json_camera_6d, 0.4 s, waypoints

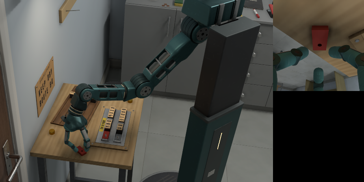R -232 240 1692, 22 93 30, 95 -27 14, 39, tips 0 -28 153, 24 14 153, -24 14 153. Base. Camera 1239, 7 -81 -58
{"arm": {"position": [-0.232, 0.240, 1.692], "rotation": [-0.210, -0.259, 0.943, 0.953, -0.270, 0.138], "gripper": 0.039, "thumb": [0.000, -0.028, 0.153], "index": [0.024, 0.014, 0.153], "middle": [-0.024, 0.014, 0.153]}, "base": [0.000, 0.000, 0.000]}

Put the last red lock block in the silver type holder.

{"arm": {"position": [-0.232, 0.252, 1.702], "rotation": [-0.201, -0.260, 0.945, 0.955, -0.265, 0.131], "gripper": 0.039, "thumb": [0.000, -0.028, 0.153], "index": [0.025, 0.014, 0.153], "middle": [-0.024, 0.014, 0.153]}, "base": [0.000, 0.000, 0.000]}
